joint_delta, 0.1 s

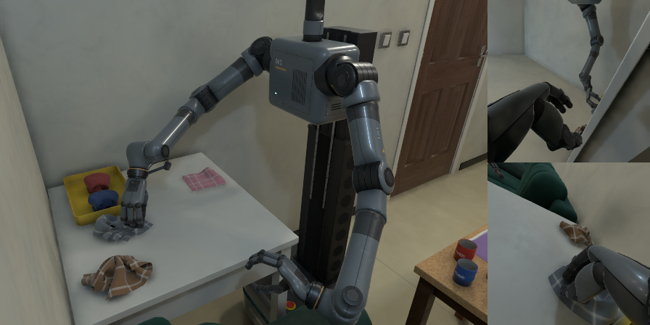R joints 50 25 -57 64 68 -41 -18, 675 -28 798, 3 4 -100, 59 81 5, 11, tips 16 33 124, 25 60 124, 6 60 124, -14 60 121. L joints 6 34 16 49 132 -95 -130, 483 364 806, 65 -65 -40, 1 53 -84, 52, tips 17 -12 124, 27 -81 125, 6 -81 125, -16 -81 121. Torso joints 687. Base. Camera 861 925 1477, -46 -76 -46, -86 51 0

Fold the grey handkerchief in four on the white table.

R452529481613367489668501t500499500i500500500m500500500r500500501 L501500500499500500500501t500500500i500500500m500500500r500500500 B500500500
